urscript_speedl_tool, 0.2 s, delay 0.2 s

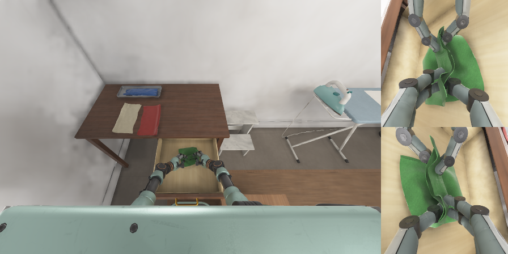R 37 881 354, -54 62 56, 0 -67 74, 0, tips 0 -4 146, 12 7 148, -12 11 145. L -42 882 338, 55 62 56, 0 67 -75, 0, tips 0 3 146, 12 -7 148, -12 -9 145. Base. Head 0 55. Camera 1601, 0 82 57, 100 0 0

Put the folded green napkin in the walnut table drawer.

speedl(in_tool([-0.004, -0.026, 0.004, 0.00, 0.00, 0.00]), a=5) # right
rq_move(255) # right
set_thumb([0.000, 0.000, 0.000]) # right
set_index([0.000, 0.000, 0.000]) # right
set_middle([0.000, 0.000, 0.000]) # right
speedl(in_tool([-0.001, 0.026, 0.004, -0.03, -0.02, 0.00]), a=5) # left
rq_move(255) # left
set_thumb([0.000, 0.000, 0.000]) # left
set_index([0.000, 0.000, 0.000]) # left
set_middle([0.000, 0.000, 0.000]) # left
set_base([0.000, 0.000, 0.00])
set_head([0.00, 0.00])
